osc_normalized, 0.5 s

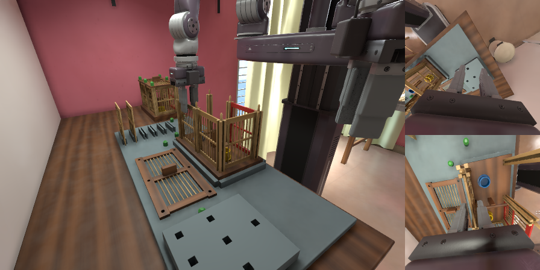R 401 -85 964, 0 0 -100, -100 0 0, 24. L 366 340 1045, 1 0 -100, 71 71 0, 34. Base. Camera 650 434 1137, -45 -79 -43, -86 51 -3

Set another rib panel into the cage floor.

[0.053, -0.088, 0.247, -0.023, -0.006, 0.000, 0.49, 0.000, 0.000, 0.000, 0.000, 0.000, 0.000, 0.27, 0.000, 0.000, 0.000]
